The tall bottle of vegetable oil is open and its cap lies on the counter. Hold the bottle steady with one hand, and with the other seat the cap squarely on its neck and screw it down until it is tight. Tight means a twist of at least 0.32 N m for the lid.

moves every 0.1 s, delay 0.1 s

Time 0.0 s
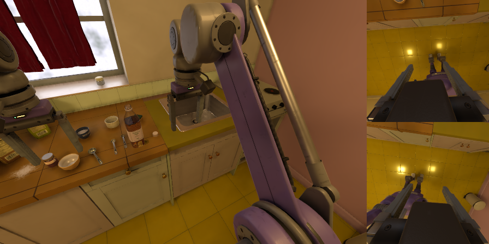C537 R502572342500600500589500546080e532559265 L420572311500600500589500546080e449564238

hold
R500496500e500497500 L500496500e500496499
R500488501e500488499 L500488501e501486497
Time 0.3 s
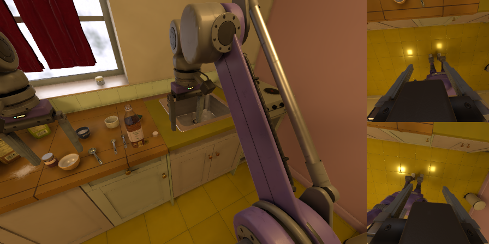C537 R502572343500600500589500546080e532559265 L420572311500600500589500546080e449564238

R500480501e501477496 L499480501e503473492
R499477502e502471493 L499476502e504465487
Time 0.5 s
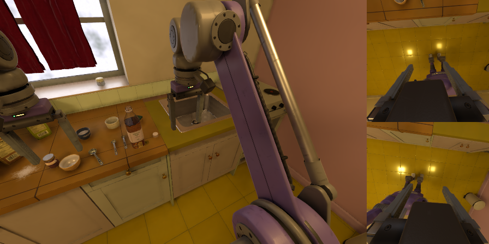C537 R502571343500600500589500546080e532560266 L420571311500600500589500546080e448565239

R499478501500500500500e503470490 L499478502e506463483
R500485500e504476489 L500485500500500500500e506469482
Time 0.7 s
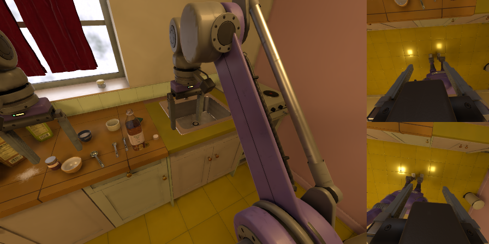C537 R502571343500600500589500546080e532560265 L420571312500600500589500546080e449564237

R501495499e503487491 L501495498e505483486
R501502498 L501502498
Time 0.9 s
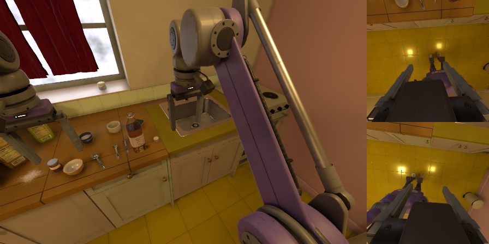C537 R502573343500600500589500546080e533558263 L420573312500600500589500546080e450561233

hold
hold
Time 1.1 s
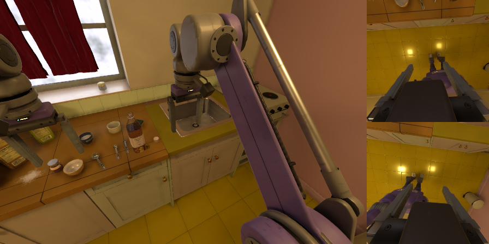C537 R502574343500600500589500546080e533557261 L420574311500600500589500546080e451559231

hold
R494510511502500501482 L499505509504501500500
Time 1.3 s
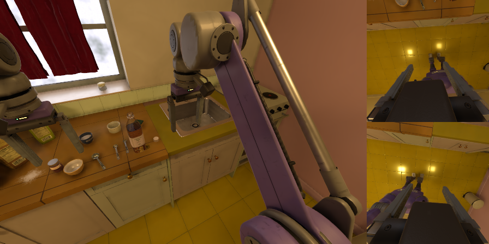C537 R502573343500600500589500546080e533557262 L420573311500600500589500546080e450560233

R490521519505499503500 L500510516509503501500
R486531525508498505500 L501514523514504502500
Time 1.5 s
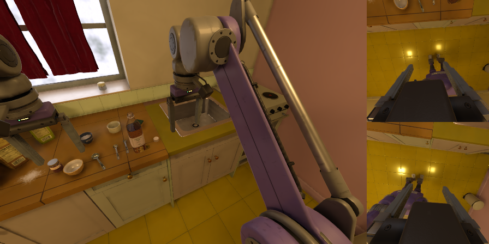C537 R500576345499600502589500546080e533557261 L420575313500600504589498545080e451559231

R483536530510498507500 L502516528517505502500
R480540535511498507500 L501518531518505502500
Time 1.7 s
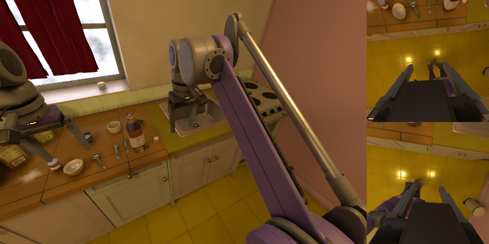C537 R497583351495600508588501547062e534557259 L420578319499599515591495542080e453558227

R480541536512498507500 L500519532518505502500
R480541535511498507500 L500519531518505502500
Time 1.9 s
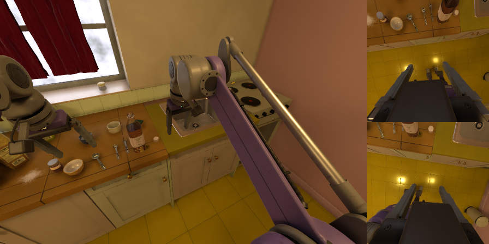C537 R493592359490598516587501549062e535557257 L420582325498596528592491537080e455557221

R481539534511498507500 L501518530519506502500
R481539534511498507500 L502517530519506502500
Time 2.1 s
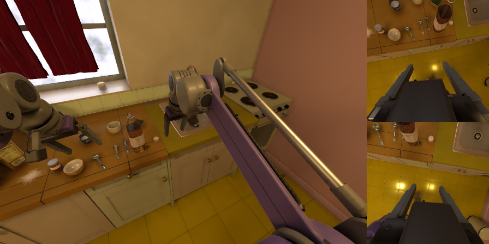C537 R489601366484596524587502550062e535557256 L420586332498592540594488532080e456557217

R480540535511498507500 L501517530518505502500
R480540535511499507500 L501517531518505503500
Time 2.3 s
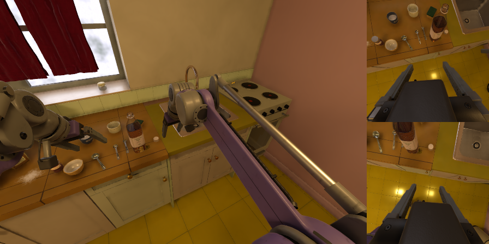C537 R485609373479593531586502552062e535557257 L421590339499585552595485526080e458557213

R481539535511498507500 L501517531518505503500
R481539534511498507500 L502517530518505502500
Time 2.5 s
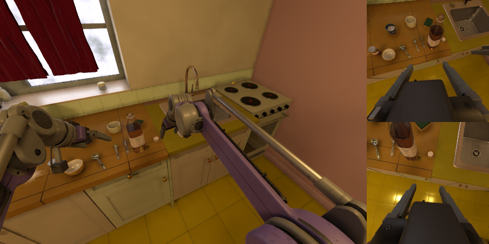C537 R480618381474589538585502552062e534557259 L421593345499577563597485521080e459557210

R481539534511498506500 L502517529518506502500
R480539534511498506500 L501516529519506502500
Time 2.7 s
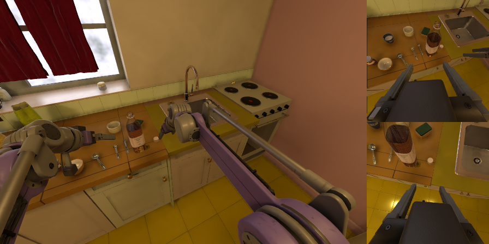C537 R476626388469584545584502554062e533558263 L421597352501568573598484515080e459557209

R480539534511498507500 L501516529519505502500
R481539533511498507500 L502516529518505502500
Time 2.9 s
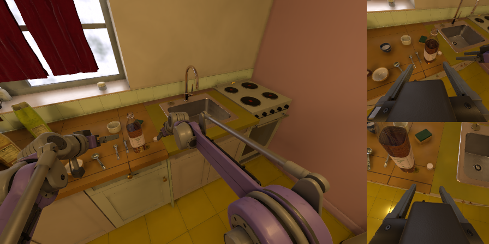C537 R472635395465579551583502556062e530559269 L422601358503558582598483508080e459557210

R482539533511498507500 L503516529518506502500
R481539534511498507500 L502516529518506502500
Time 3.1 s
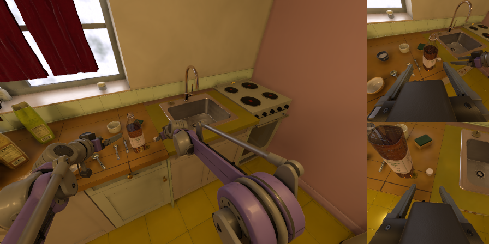C537 R468643402460572556582501557062e528560276 L422604364505546588599484502080e458557213

R481538533511499506500 L502516528518505502500
R484532527509499505500 L502516528518505502500
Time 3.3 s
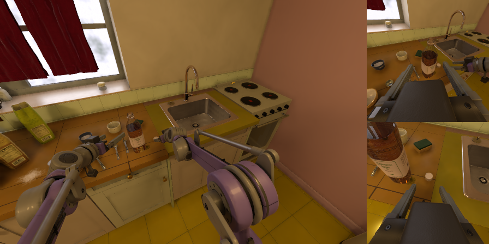C537 R464651410455565561581501558062e525564284 L422608370508534594599486496080e456557218

R488524520507499504500 L503516527518506502500
R494513511 L502515527518506502500
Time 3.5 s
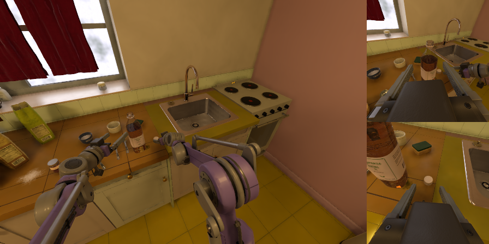C537 R461658415453559565581500559062e522568292 L423611376512522597599488491080e453558225

R498505504501499501500 L502515526518505502500
L503515526518505502500
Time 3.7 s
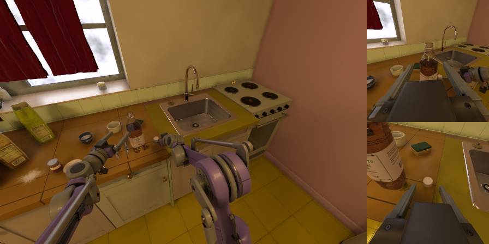C537 R460660417452558566581500559062e520571296 L423615382516509598599491485080e449560234

L503515525517505502500
L502513521515504502500
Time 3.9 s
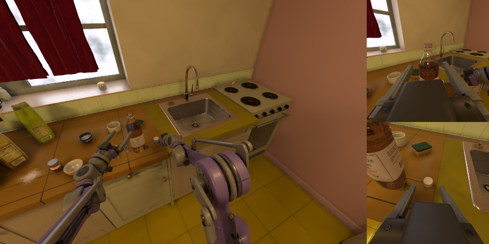C537 R460660417451557566580500560062e520571296 L424618387519496598598495481080e445565245

L501509516512503502500
L501505508506502501500
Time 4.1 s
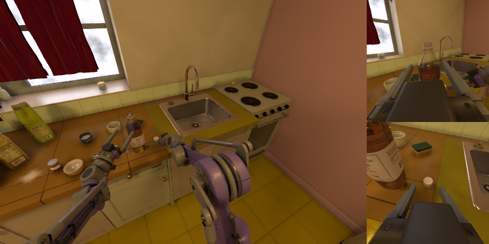C537 R460660417451558566580500559062e520571296 L424621391522486597597498478080e442570254

L501501502502501500500
hold
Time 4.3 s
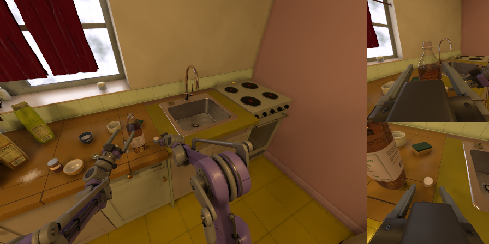C537 R460660417451558566580500559062e520571296 L425621393523483596597500477080e440573258

L500500500
hold
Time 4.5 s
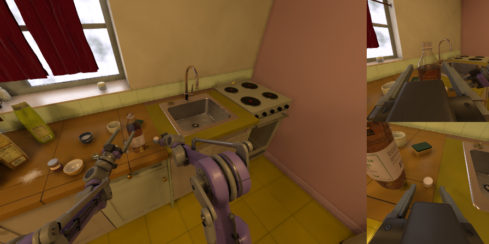C537 R460660417451557566580500559062e520571296 L425621393523482596597500476080e440573258

hold
R494507509 L502498510
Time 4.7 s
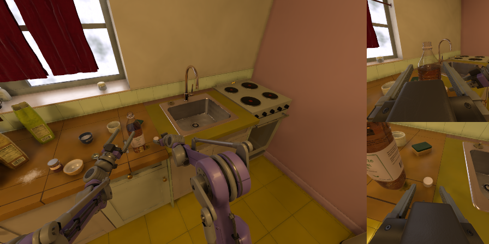C537 R460660417451558566580500559062e520571296 L425621393523483596597500477080e440573258

R487515518 L505496521
R484520523 L508495532
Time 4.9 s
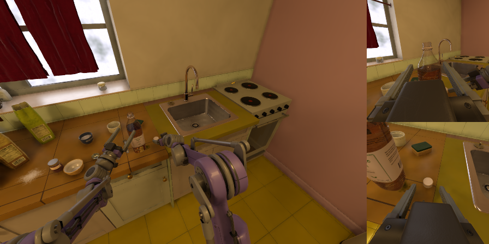C537 R458662420451557566580500560062e519572298 L425621396523482596597500476080e440573260

R485519522 L509494535
R488515516 L508494530
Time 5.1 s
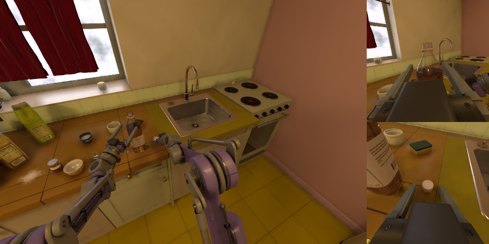C537 R455666424451558566580500559062e517576302 L427620402523483596597500476080e440575261

R491510511 L506495523500500501500
R495505506 L505496517
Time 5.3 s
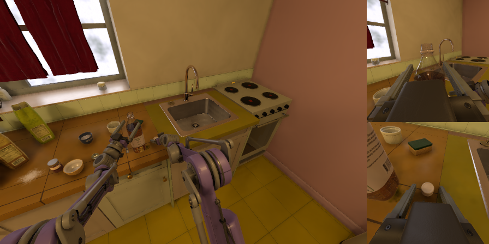C537 R452669427451558566580500560062e515580306 L429618408523483596597500476080e441578265

L503498513
L502499507
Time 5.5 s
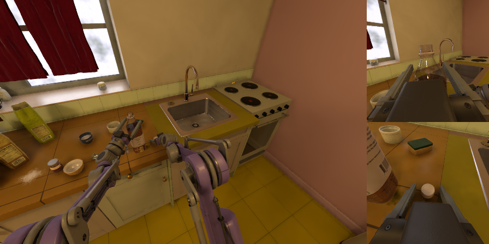C537 R451670428451558566580500560062e514581308 L429618412523483596597501476080e441579267

hold
hold
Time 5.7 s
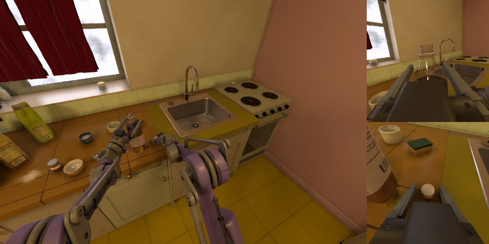C537 R451670428451558566580500560062e514581308 L430618413523483596597500476080e441580267

hold
R501500500500501500493 L500500500500500500493
hold
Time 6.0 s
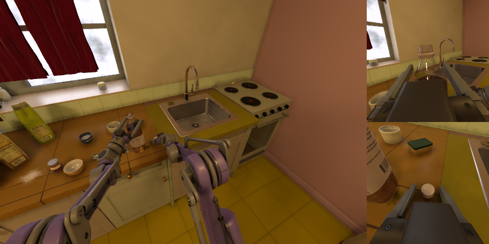C537 R451670428451557566580500559062e514581308 L430618413523483596597500476080e441580268

R500500500500500500500
R499500500500500500493 L500500500500500500493
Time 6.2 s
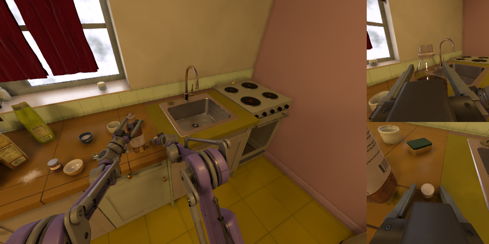C537 R452670428452558566581500559057e514581308 L430618413523483596597500476073e441580268

R500500500
R500500500500500500493 L500500500500500500493
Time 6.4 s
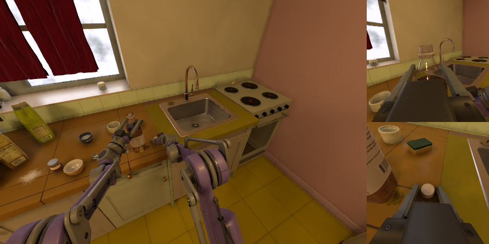C537 R452670428452558566581500559050e514581308 L430618413523483596597500476066e441580268

hold
R500500500500500500493 L500500500500500500493
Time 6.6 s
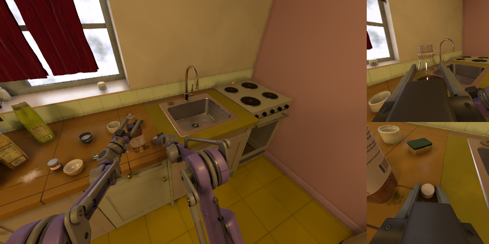C537 R452670428452558566581500559043e514581308 L430618413523483596597501476062e441580268

hold
R500500500500500500493
